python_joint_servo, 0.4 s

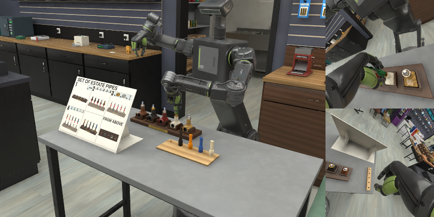R joints 110 73 -70 128 -92 96 -126, 382 -278 352, 0 0 -100, 100 0 0, 6, tips 15 32 124, 15 62 125, 7 44 74, -10 40 66, -21 39 59. L joints 68 35 -71 95 113 -90 -78, 380 91 117, -5 -3 -100, 72 69 -6, 26, tips 15 -26 124, 24 -67 126, 7 -67 125, -10 -40 64, -21 -39 59. Torso joints 471. Base. Camera 1250 1250 642, -53 -78 -34, -83 56 1
right.servo_j([1.914, 1.266, -1.222, 2.232, -1.605, 1.675, -2.193])
right.gripper.move(0.006)
right.move_thumb(0.015, 0.032, 0.124)
right.move_index(0.015, 0.062, 0.125)
right.move_middle(0.007, 0.044, 0.074)
right.move_ring(-0.010, 0.040, 0.066)
right.move_little(-0.021, 0.039, 0.059)
left.servo_j([1.186, 0.619, -1.231, 1.658, 1.964, -1.577, -1.365])
left.gripper.move(0.026)
left.move_thumb(0.015, -0.026, 0.124)
left.move_index(0.024, -0.067, 0.126)
left.move_middle(0.007, -0.067, 0.125)
left.move_ring(-0.010, -0.040, 0.064)
left.move_little(-0.021, -0.039, 0.059)
torso.move(0.471)
base.move(0.000, 0.000, 0.000)

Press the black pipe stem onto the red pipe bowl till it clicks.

right.move_thumb(0.015, 0.031, 0.124)
right.move_index(0.015, 0.062, 0.126)
right.move_little(-0.021, 0.040, 0.059)
left.servo_j([1.254, 0.617, -1.184, 1.676, 2.026, -1.636, -1.295])
left.gripper.move(0.034)
left.move_thumb(0.015, -0.022, 0.125)
left.move_index(0.024, -0.071, 0.126)
left.move_middle(0.007, -0.071, 0.125)
left.move_ring(-0.010, -0.040, 0.065)
left.move_little(-0.021, -0.039, 0.060)
